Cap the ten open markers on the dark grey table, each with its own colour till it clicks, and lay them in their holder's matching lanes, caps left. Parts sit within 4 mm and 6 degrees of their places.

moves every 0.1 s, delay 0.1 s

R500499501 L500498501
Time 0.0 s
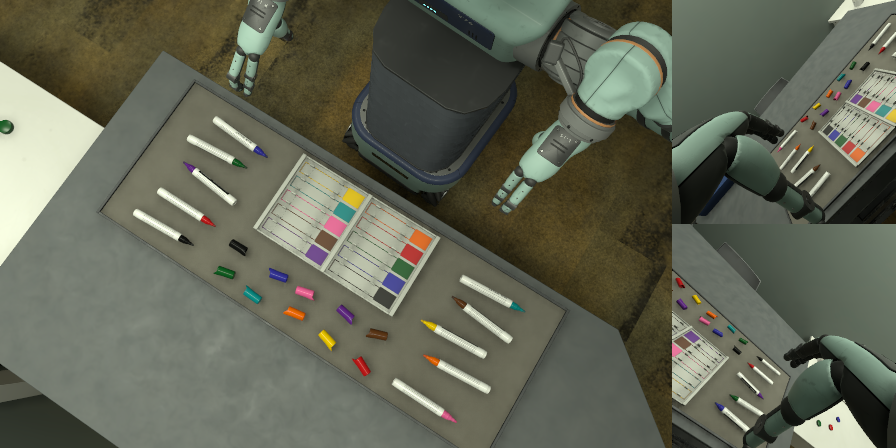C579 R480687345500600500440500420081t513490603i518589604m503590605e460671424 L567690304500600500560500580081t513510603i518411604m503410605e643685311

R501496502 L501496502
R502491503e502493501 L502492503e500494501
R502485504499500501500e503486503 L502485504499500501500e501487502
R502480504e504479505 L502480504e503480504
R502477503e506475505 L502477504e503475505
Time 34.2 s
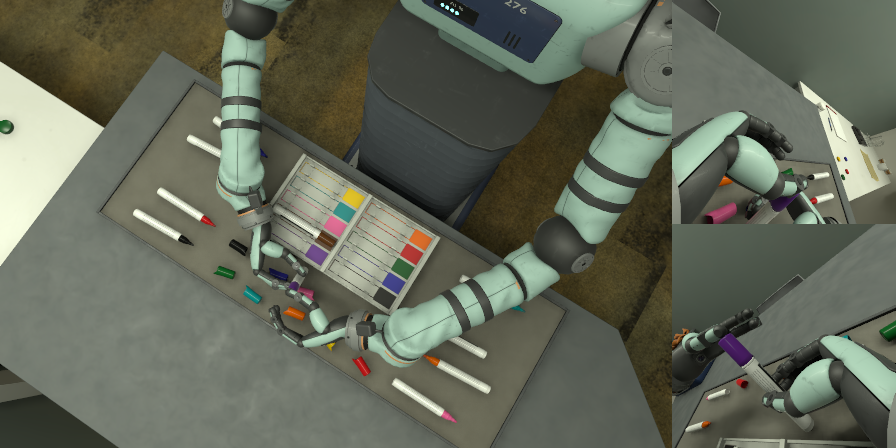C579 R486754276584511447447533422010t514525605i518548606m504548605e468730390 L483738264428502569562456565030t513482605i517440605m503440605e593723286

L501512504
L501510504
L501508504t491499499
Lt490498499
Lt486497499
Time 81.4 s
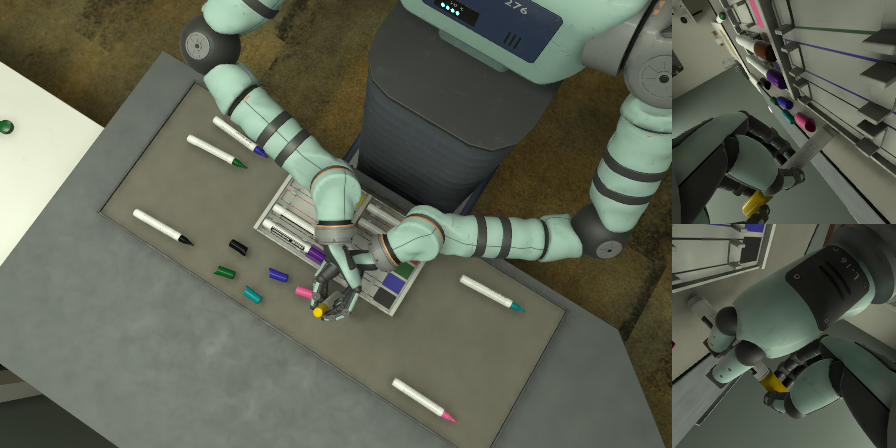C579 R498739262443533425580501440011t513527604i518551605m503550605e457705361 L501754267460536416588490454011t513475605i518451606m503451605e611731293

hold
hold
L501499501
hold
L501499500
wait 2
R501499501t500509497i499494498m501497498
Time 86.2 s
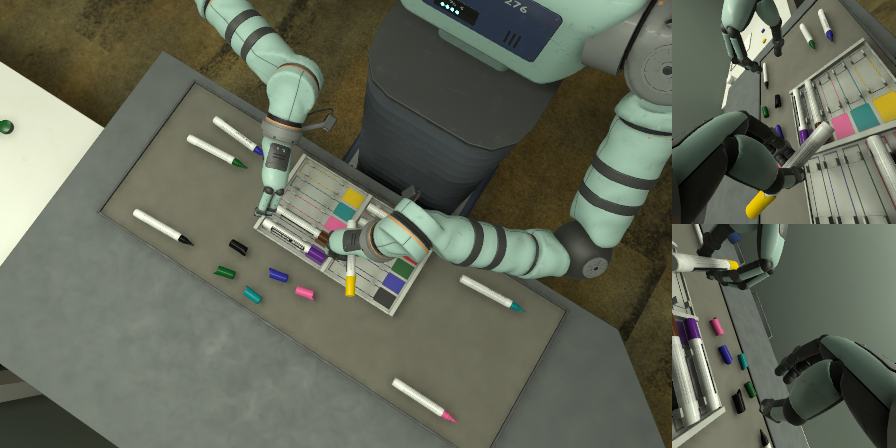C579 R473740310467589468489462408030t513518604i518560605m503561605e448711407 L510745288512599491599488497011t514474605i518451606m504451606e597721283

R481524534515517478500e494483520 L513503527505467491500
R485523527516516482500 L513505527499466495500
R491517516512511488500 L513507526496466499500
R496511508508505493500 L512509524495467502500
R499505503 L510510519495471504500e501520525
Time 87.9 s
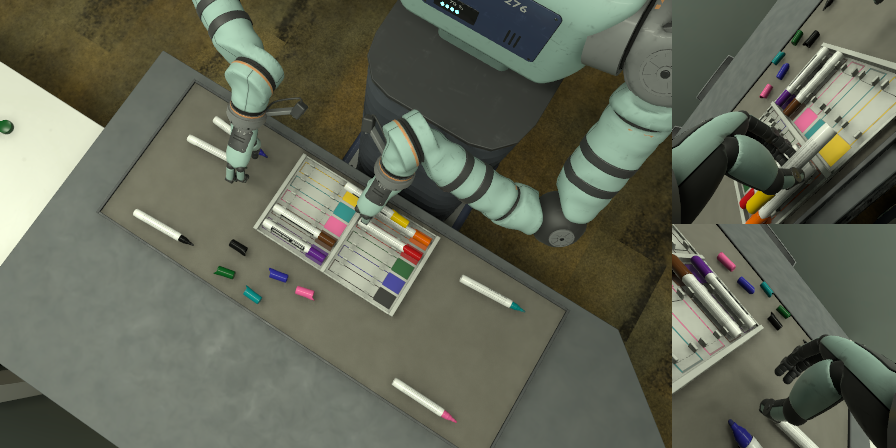C579 R464755328500600500453500412030t513518604i518560605m503561605e446704417 L520754309509599512554485583011t513475605i519452606m504451606e595732297

hold
hold
B500499500
B501491500
B501476500
Lt502487496i498508497 B501462499
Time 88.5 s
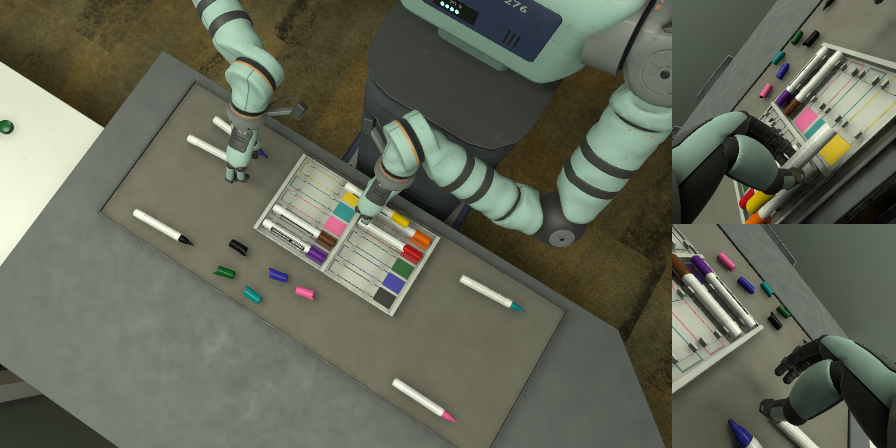C579 R464755328500600500453500412030t513518604i518560605m503561605e444704418 L520754310509599512554485583011t513475605i519452606m504451606e594732298

B501455499
B501456499
B501465500
B501481500
hold
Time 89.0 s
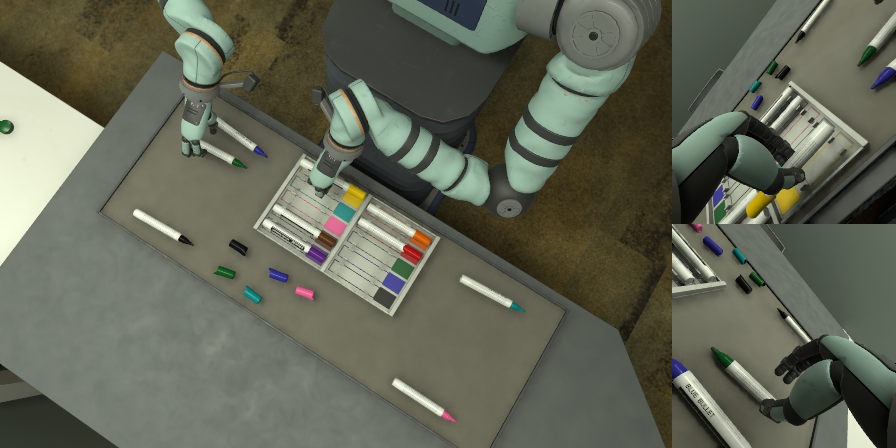C579 R442756341501600499453500412030t513518604i518560605m503561605e426704429 L499754323510599512554485583011t514474605i517451606m504451606e575732309

hold
hold
hold
hold
hold
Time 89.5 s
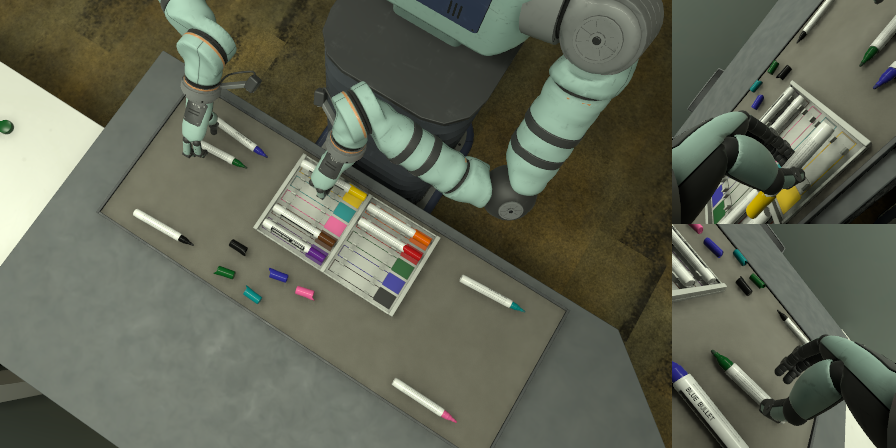C579 R444755340500600500453500412030t513518604i518560605m503561605e425704430 L500754321509599512554485582011t514474605i517451606m504451606e574732310

hold
hold
hold
L502500500
L501506501500501500500
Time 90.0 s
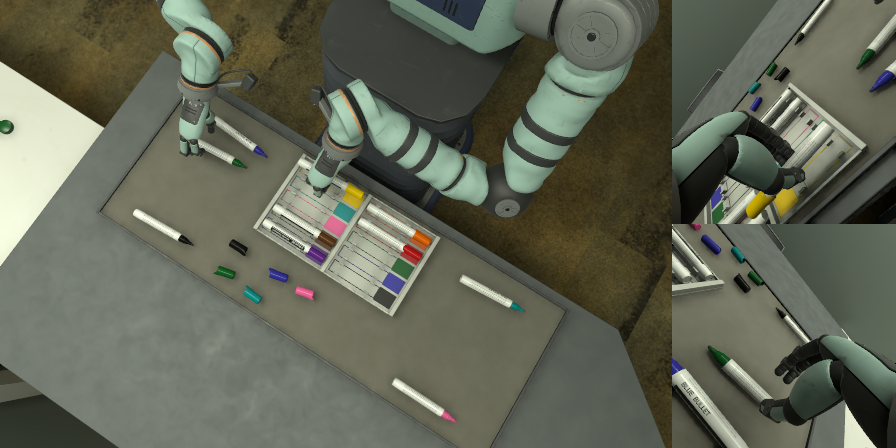C579 R443755340500600500453500412030t513518604i518560605m503561605e425704430 L500754322509599512554485582011t514474605i517451606m504451606e574732310

L502512501499503500500
L503516501499503500500
L503517500500503500500
L502513500
L501507500
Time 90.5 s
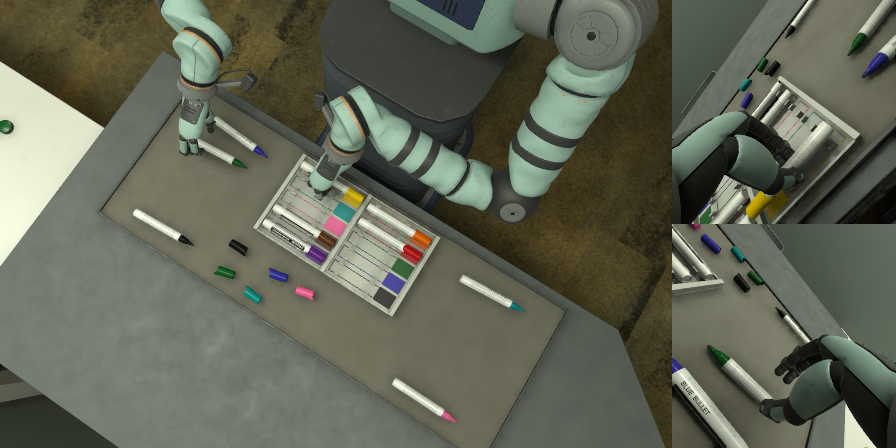C579 R443756341500600500453500412030t513518604i518560605m503561605e425704430 L500761322510599511558485580011t514474605i517451606m504451606e577731307

L501502500
Lt500487496i500509497m499505498
L501499501
hold
Lt500490497i500507497m500503498
Lt500497499i500502499m501501499
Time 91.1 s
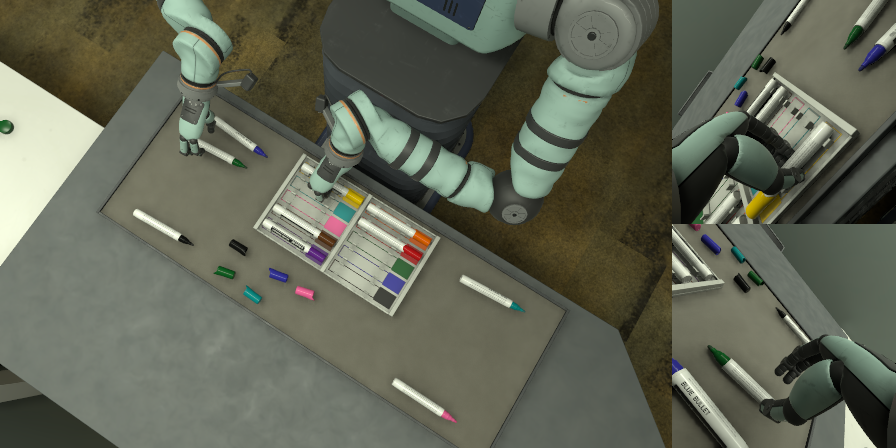C579 R443756341500600500453500412030t513518604i518560605m503561605e425704430 L500764322510599511558485580011t513474604i517451606m503451606e577731307

Lt500501500i500499500m501499500
Lt500501500i500498500m500499500
Lt500501500i500498500m500498500
Lt500502500i500497500m500497500
Lt500504500i500494500m500494500
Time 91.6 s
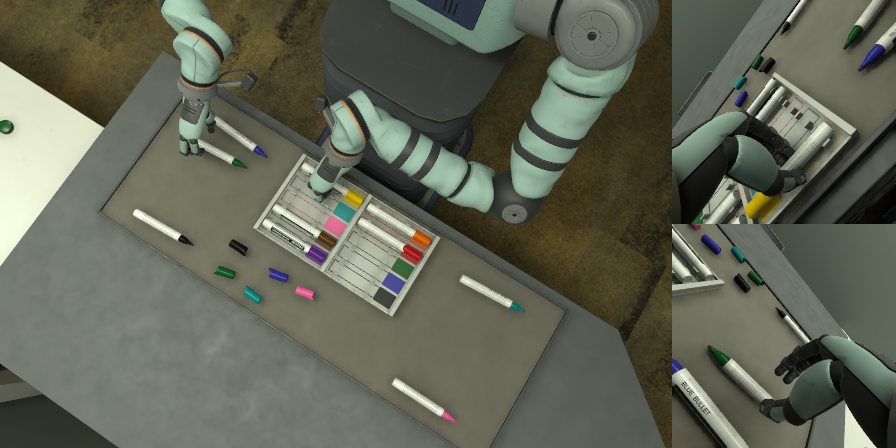C579 R443756341500600500453500412030t513518604i518560605m503561605e425704430 L500764322510599511558485580015t513477605i517449605m503449606e577731307

Li500493500
Li500493500
Lt500501500
Lt500498500
L501496500i501497501
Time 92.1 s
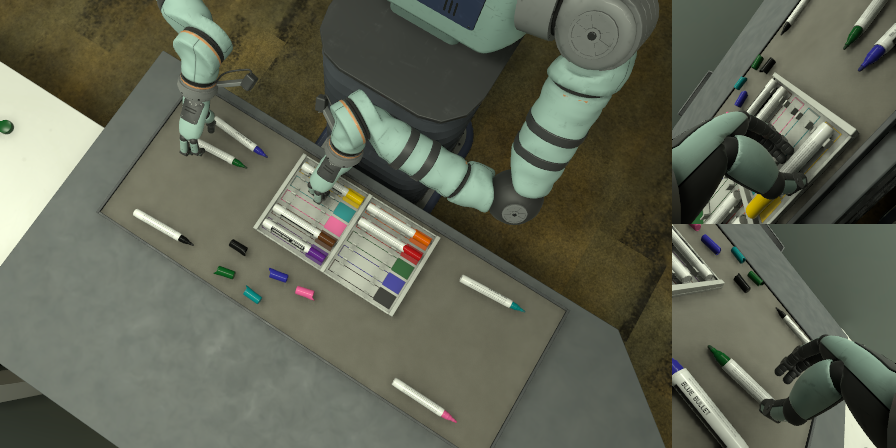C579 R443755341500600500453500412030t513518604i518560605m503561605e425704430 L500764322510599511558485580024t513480605i517443605m503444606e577731307

R501498500 L502493500
R502497500 L502487501i500501500
L500482500i500503500e494499500
L494476493499499500500e487496498
L485472484499498500500i500502500e480492497
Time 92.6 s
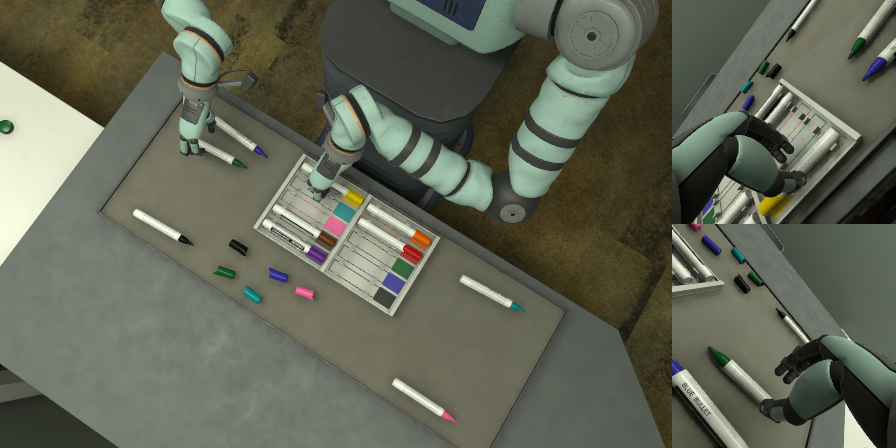C579 R443755341500600500453500412030t513518604i518560605m503561605e425704430 L500759322510599511558485580022t513478605i518442605m503444606e576731307

L472477472498495501500e474485492
L461484461497493502500e469478486
L457490456496492503500e468474485
L456496455495491503500e468473488
L457500455495490504500e468471492
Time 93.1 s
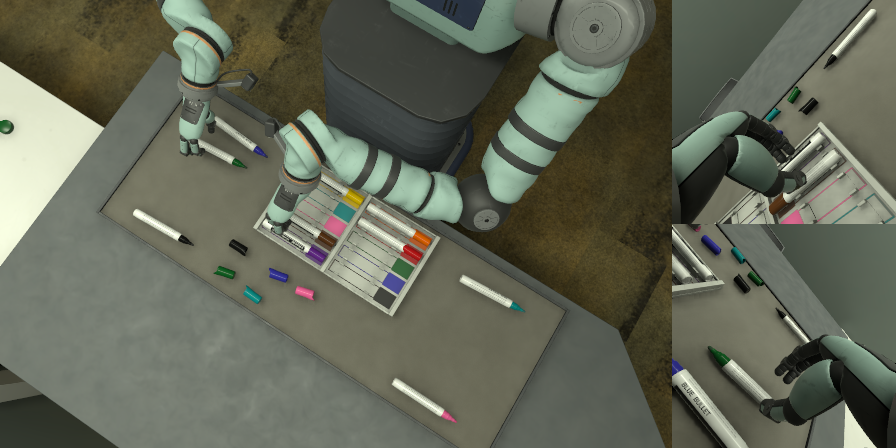C579 R443755341500600500453500412030t513518604i518560605m503561605e425704430 L480749303507599507549490587021t513478605i518444606m503444606e561722302

L458504456495490504500e467471496
L462507461495491505500e468473501
L468509467496492505500
L479508477497495504500
L490508487
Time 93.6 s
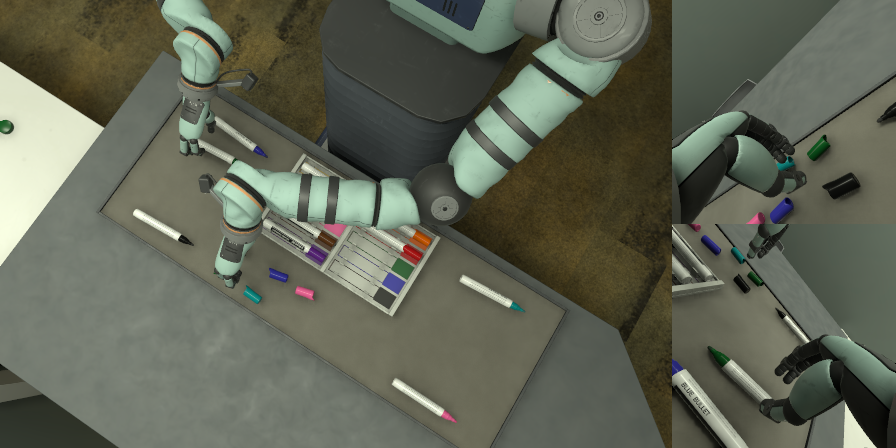C579 R443755341500600500453500412030t513518604i518560605m503561605e425704430 L459753282502600502533498594021t513478605i518444606m503444606e543707302

L497504494498499502500
hold
hold
hold
R505506497m500501500 L497506499t500502500i500497500m500498500
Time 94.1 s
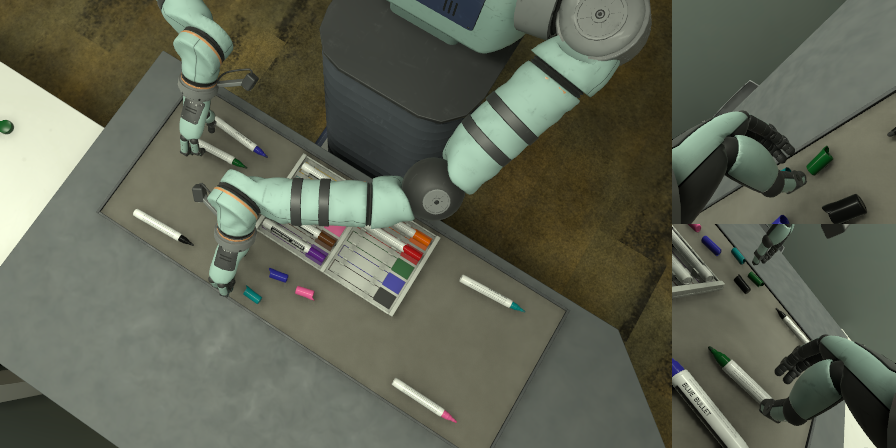C579 R443755341500600500453500412030t513518604i518560605m503561605e425704430 L457755279500600500532500595021t513478605i518444606m503444606e540705304

R508513494t500504500i499497500m500499500 L494514498500501500500t500503500i500496500m500496500
R507517494t500501500i499499500 L495518499e489494508
R505518496t500503500i500498500 L497518499e490493507
R504514498500501500500t500499500i500501500 L499513499e492495506
R502508500 L501507500e495497504
